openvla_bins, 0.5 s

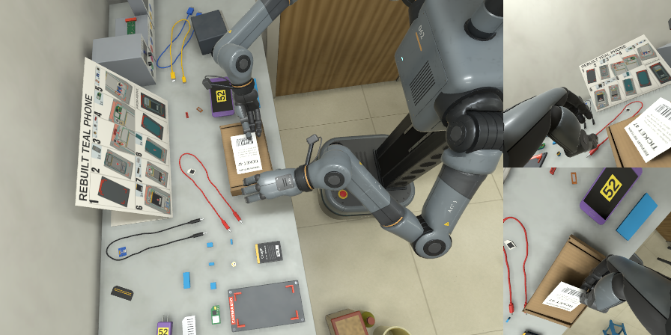R -9 -99 924, 18 98 11, 13 -13 98, 0, tips 16 41 123, 24 55 124, 6 53 124, -13 49 121. L 13 46 828, -41 20 89, 88 -16 44, 29, tips 17 -25 123, 26 -69 124, 6 -72 125, -15 -73 121. Base. Camera 1792, -4 -34 -94

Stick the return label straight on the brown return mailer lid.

128 130 142 180 118 129 0 128 128 128 128 128 128 128 128 128 128 128 128 114 97 173 138 167 137 95 128 128 128 128 128 128 128 128 128 128 128 128 128 128 128
